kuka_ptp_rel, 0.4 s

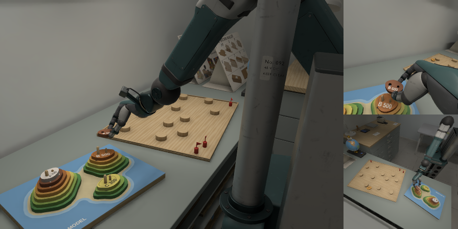R joints -76 33 114 -17 51, 176 604 134, -36 47 -80, 79 61 0, 16, tips 15 26 124, 15 68 125, 7 46 62. Torso joints 598. Base. Camera -487 141 541, 85 35 -40, 39 -92 3

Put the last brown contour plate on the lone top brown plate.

PTP_REL {A1 -0.87, A2 -0.02, A3 0.41, A4 0.02, A5 -0.34}
GRIP(0.1)
